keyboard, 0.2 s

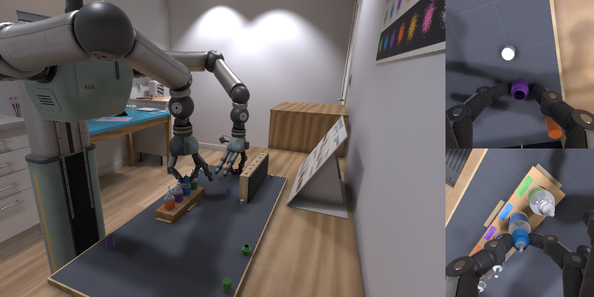R -114 336 763, 3 100 1, 95 -3 32, 13, tips 0 -15 144, 23 78 145, 0 15 146, -23 78 145. L 67 404 1016, -2 100 -4, 67 4 74, 28, tips 0 24 145, 23 -101 131, 0 -22 147, -23 -102 129. Base. Camera 440, 1 29 96, 100 -2 0

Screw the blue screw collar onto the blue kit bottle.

R> r5 q4 x13 L> x1
